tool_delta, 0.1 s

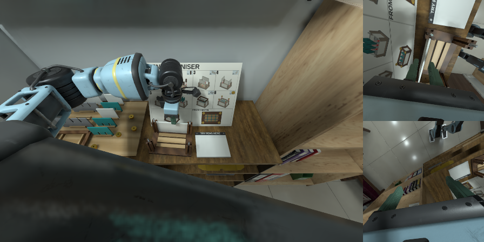R 366 184 58, 0 100 0, -97 0 26, 110. L -31 422 327, 0 100 0, -8 0 -100, 26. Base. Head 15 53. Camera 544, 0 80 60, 100 0 0

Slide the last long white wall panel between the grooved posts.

R500501500 L458488483500500499505 B500500500
